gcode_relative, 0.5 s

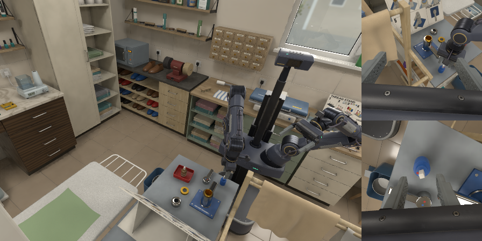R 448 -88 102, 0 0 -100, 89 46 0, 45. L 391 140 428, 65 -54 -53, -64 -77 0, 110. Base. Camera 1275 -1 993, -73 -37 -58, -51 86 9

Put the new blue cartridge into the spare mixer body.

T1 G91 G1 X0.7 Y0.1 Z-32.2 A-0.2 B-0.1 C10.2 S44.5
